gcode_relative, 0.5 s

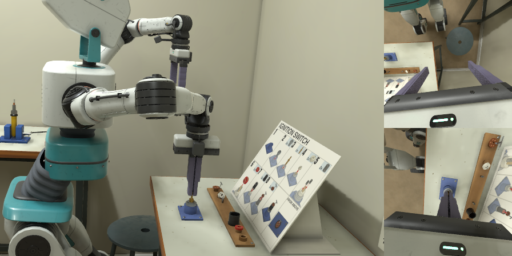R 368 -260 74, 0 1 -100, 99 -10 0, 3. L 402 180 297, 0 0 -100, 0 100 0, 128. Base. Camera 14 -1449 540, 27 94 -22, 96 -25 8

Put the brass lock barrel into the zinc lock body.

T1 G91 G1 X0.7 Y-0.5 Z-14.6 A0.0 B0.0 C0.0 S0.0
